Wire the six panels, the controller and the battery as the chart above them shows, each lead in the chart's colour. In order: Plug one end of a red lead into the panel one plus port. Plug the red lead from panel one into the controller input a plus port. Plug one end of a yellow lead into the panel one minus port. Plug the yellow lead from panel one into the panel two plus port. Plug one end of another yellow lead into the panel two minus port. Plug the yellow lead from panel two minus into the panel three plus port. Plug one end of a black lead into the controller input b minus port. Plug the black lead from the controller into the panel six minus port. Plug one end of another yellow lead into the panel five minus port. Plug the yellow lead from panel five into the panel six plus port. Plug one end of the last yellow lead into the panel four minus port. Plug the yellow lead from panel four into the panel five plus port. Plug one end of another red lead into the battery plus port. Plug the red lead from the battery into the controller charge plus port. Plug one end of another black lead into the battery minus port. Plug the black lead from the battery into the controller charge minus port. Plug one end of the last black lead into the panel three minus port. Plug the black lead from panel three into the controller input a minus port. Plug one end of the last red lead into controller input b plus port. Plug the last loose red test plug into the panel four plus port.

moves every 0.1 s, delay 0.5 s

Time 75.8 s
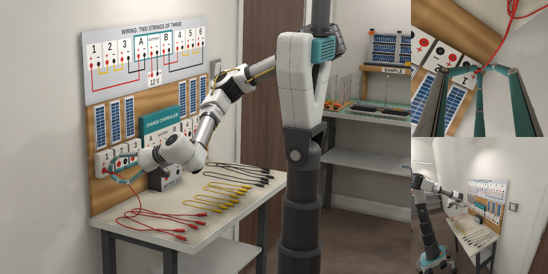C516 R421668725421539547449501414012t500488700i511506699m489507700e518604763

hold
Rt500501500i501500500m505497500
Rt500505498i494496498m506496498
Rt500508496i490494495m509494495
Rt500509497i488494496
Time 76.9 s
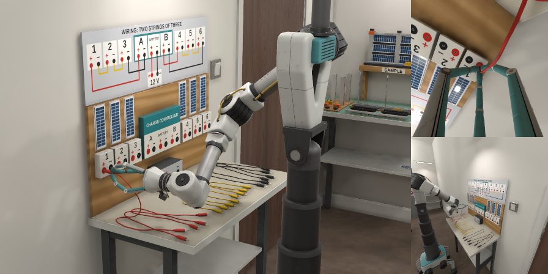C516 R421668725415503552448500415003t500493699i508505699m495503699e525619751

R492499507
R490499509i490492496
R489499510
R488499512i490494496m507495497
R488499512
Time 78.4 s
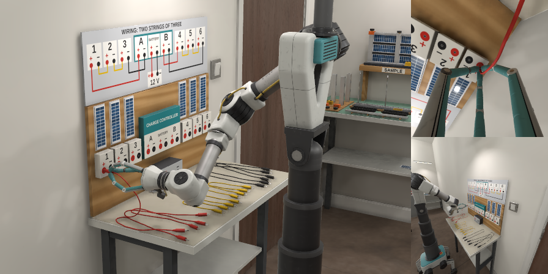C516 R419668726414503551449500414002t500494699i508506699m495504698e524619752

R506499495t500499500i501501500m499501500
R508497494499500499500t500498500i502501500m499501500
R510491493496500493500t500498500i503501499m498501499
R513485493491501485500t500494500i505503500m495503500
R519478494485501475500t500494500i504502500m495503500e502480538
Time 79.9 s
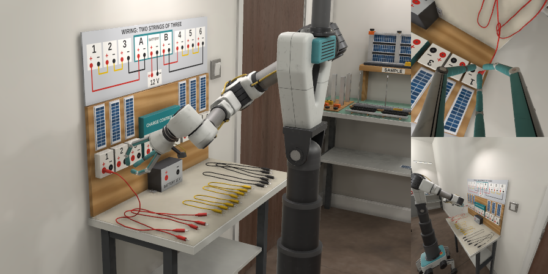C516 R438661722441570541442499419019t500484700i514508700m486508699e527610770

R531508512473534487500t500503500i497499500m502499500e518482540
R534511512477536492500t500504499i496498499m504498499e525485543
R537513511483539496500t500509497i489493496m511493496e533498537
R540516509490542499500t500501500i499499500m501499500e537514525
R540518508495544500500t500505499i493496498m506496498e539524515
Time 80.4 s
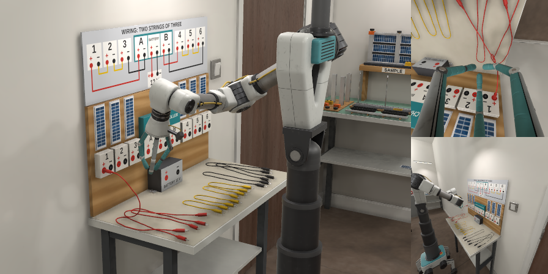C516 R454664724485596525413499451019t500484700i514508700m486508699e527612768

R539519507499545500500t500497502i505503502m496503502e536519514
R537520508500545499500e534513514
R535521508500545499500e534513512
R533522508500546500500m498501501
R531523507500546500500
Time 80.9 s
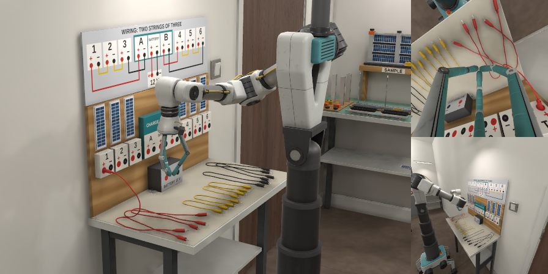C516 R470670728500600501400500506005t500489698i507504698m492504698e538609784

R528523506500545500500
R523521505500541499500
R517519504501536500500
R511517502501526500500
R507515501501517500500
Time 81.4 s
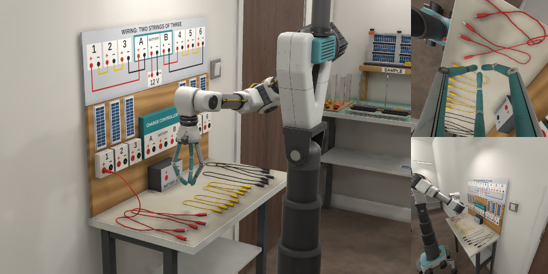C516 R485680731500600499426501567011t500488700i511506699m489506699e554617789

R504509500500509500500
R502504499
hold
hold
R495512491501504500500e496504494
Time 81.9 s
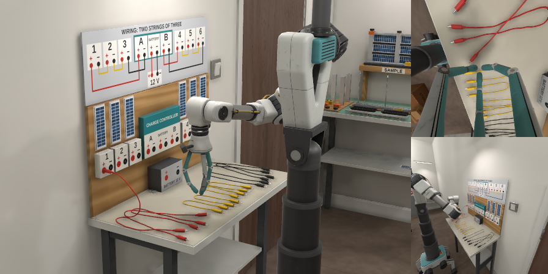C516 R493688734500600500471501596012t500488700i511506699m489506699e567626786

R491525483501509500500e493510485
R489535480501510500500
R491535483501509501500
R495528490
R498519495
R500513498
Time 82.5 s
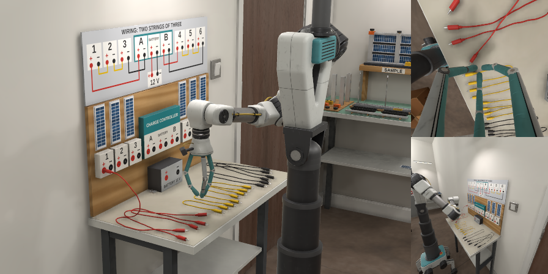C516 R494691734500600499477501597012t500488700i511506699m489506699e568628785

R500509499
R501506499
Rt500501500i498499500m502498500
R501501499i496498500m500499500
R500500499
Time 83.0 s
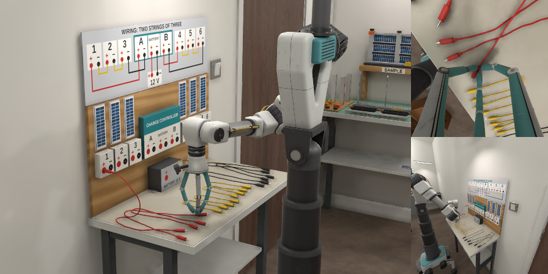C516 R490704728500600501488499599012t500488700i511506699m489506699e566633778

Ri496498500
Ri496498500
Ri500499500
Rt500506498i495497498m506495498
Rt500510496i490494495m511492495
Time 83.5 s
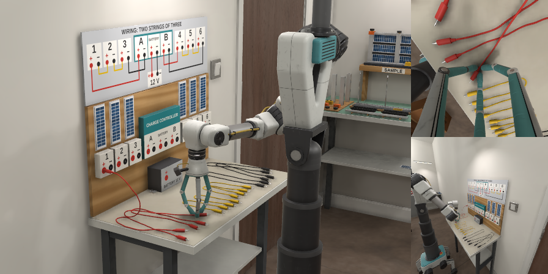C516 R490707728500600500488500599011t500488700i509505699m489508700e567634777

R501500499m510492496
Rt500509497
hold
hold
R501498499
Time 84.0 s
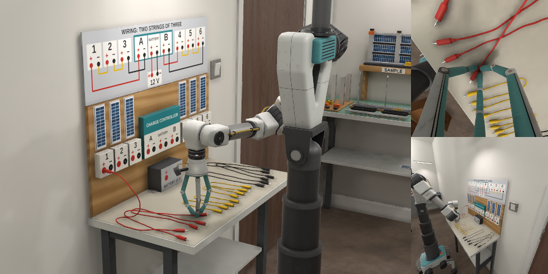C516 R490706728500600500488500599009t500488700i507504700m490507699e567634777

R501496499
R500493499
R500490499
R500486499
R500482499
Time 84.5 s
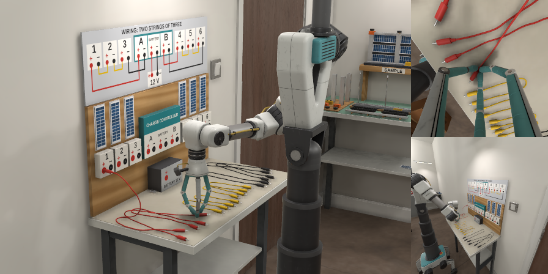C516 R490707728500600500488500599004t500489699i504504698m493506698e567634777

R501475501500499500500e496492509
R501469504500496499500
R500461508500488499500
R499455512500479499500
R496451517501469499500
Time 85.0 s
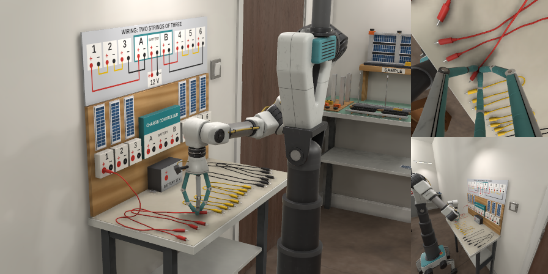C516 R490704728500600500488499599004t500489699i504504698m493506698e567634778

R493450521501462498500e481456534
R490454523501457498500e477446537
R487458525501455498500
R486464525501455498500
R485467525502455498500
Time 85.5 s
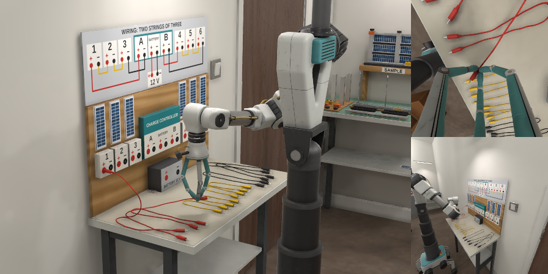C516 R490690731500600500476500597004t500489699i504504698m493506698e564629783

R484471525502455498500
R483475525503455498500
R482479526502454499500
R481481526502454500500
R480484527503454500500
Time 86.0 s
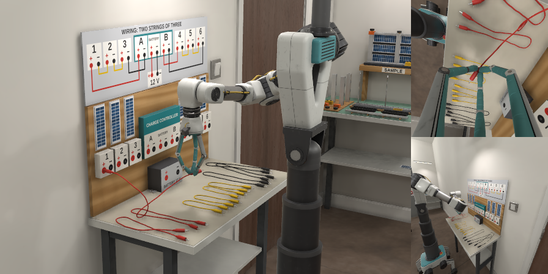C516 R486672741501600503425499566004t500489699i503504698m493506698e556609796

R480488526503454501500e500475511
R478492526503454501500
R477495527502454501500
R476500528502454501500
R475505528502455502500e504495504
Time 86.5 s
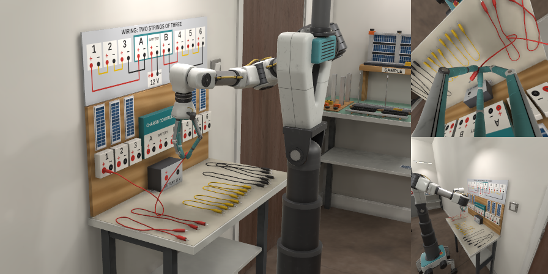C516 R477661754499600506400500497004t500489699i503504698m493506698e552595802

R476512526502460502500e503501501
R477517523502467502500
R480519518501479501500
R484518512
R490512505
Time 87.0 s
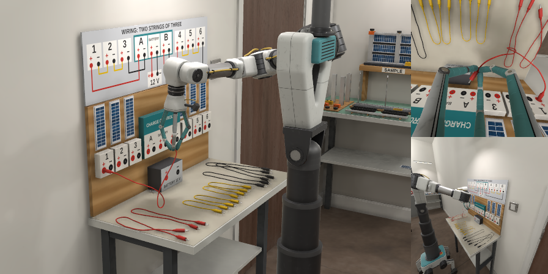C516 R468658765494600507420500440004t500489699i503504698m493506698e552588805

R496506501501499501500
hold
R501499499
hold
hold
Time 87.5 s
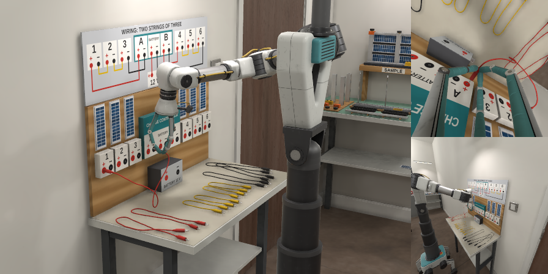C516 R458665775490599505453500412004t500489699i503504698m493506698e551589804

hold
R498500500500501500500
R496501502500502500500
R495501502
R495499502500502500500
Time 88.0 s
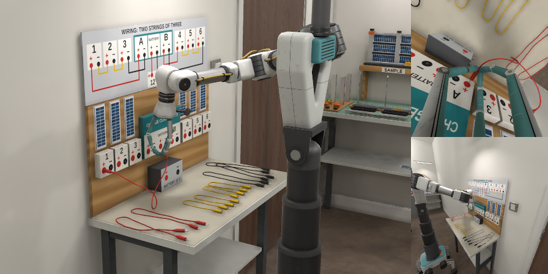C516 R457667776489599506453500412004t500489699i503504698m493506698e551590804

R496498502
R496498502
R496499501
R496499500
hold
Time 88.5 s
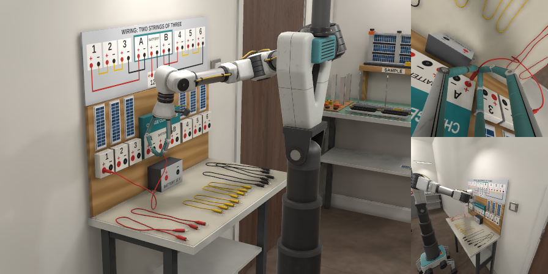C516 R456668777489599506452500412004t500489699i503504698m493506698e550590803

hold
hold
R498497501503500505500t500513495i487491494m512490494
R498496500505500509500t500517493i482488491m518487491
R498494501507500512500t500518493
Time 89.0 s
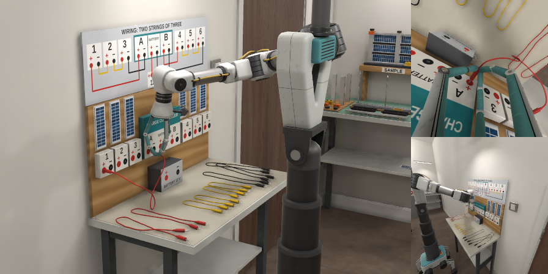C516 R454668778489599505451500413004t500489699i504504698m493506698e549590803

R497493501507500512500i482488491
R494495503505500509500m517487491
R492496503504499506500t500515495i485489492m514489493
R494496503502500504500t500509497i491493496m507493496
R496495502502500503500t500506499i495495498m503495498
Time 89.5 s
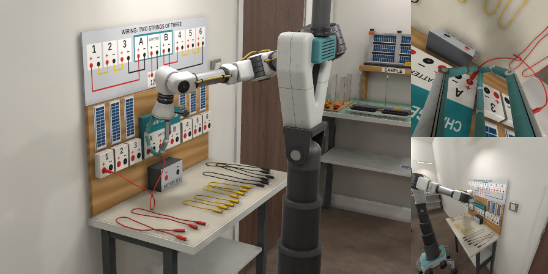C516 R454668778484598509451500413002t500490698i503504698m495506698e550591803

R497496502502500504500t500504499i498497499m501496499
R497497501503500506500t500501500i503500500m498498500
R498498500506500510500t500499500i506502501m495500501
R500499500509500515500t500498500i507502501
R503502498513500522500t500498501m496501502
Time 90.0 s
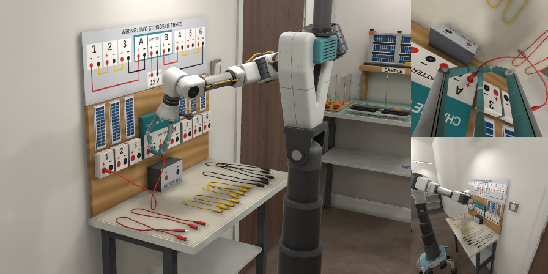C516 R454667778475596514451500413002t500490698i504504698m495506698e555592805

R508506495516500529500t500499501i502501501
R509506493519501534500e542536496
R509507493520501535500
R507508494520501535500
R506509494520501535500
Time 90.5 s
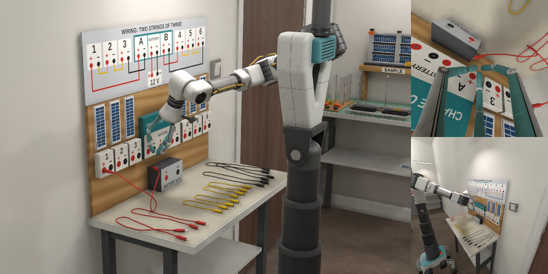C516 R453666779463591521451500413010t500488699i510506699m490505699e559594806

R505510495521501536500e519538477
R505510495521500535500e509534475
R503510495518500530500e501527477
R502507495514499523500
R500503497509500514500
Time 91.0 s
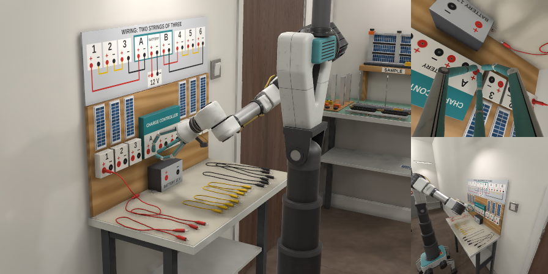C516 R453667779428555543449500414012t500488700i511506700m489506700e574609803

Rt500504500i497498500m504498500
R499499499t500506500i495497500m506497500
Rt500506500i495497500
Rt500506500i495497500m506497500
Rt500502499i497498499m504498499
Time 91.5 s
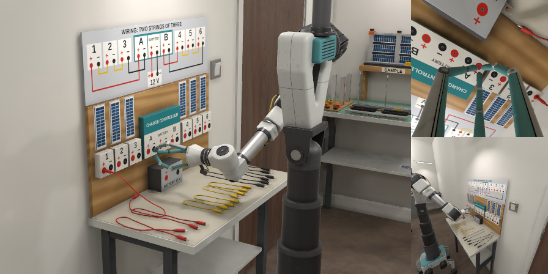C516 R454668779415506552448500414012t500488700i511506700m489506700e577624792

R500498500t500509496i489494495m511493495
R499497500t500506498i492496497m508495497
R498497501m507495497
R497498501
R496498502
R495498503i493496497
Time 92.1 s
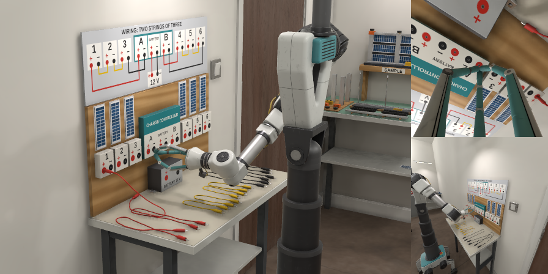C516 R454668779415504552448500415000t500494700i506503700m495504701e576625791

R495498503
R495499503
R495499503
R495499503
R495498504
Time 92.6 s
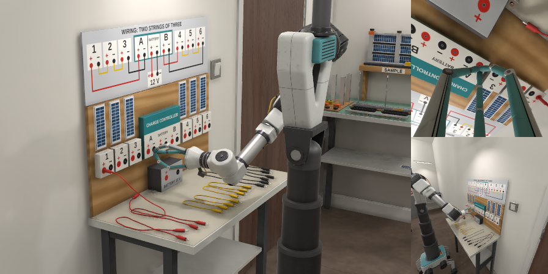C516 R453668780415504552448500415000t500495700i505503700m495503700e576624792

R496498503t500505498m507496497
R497498502
hold
hold
hold
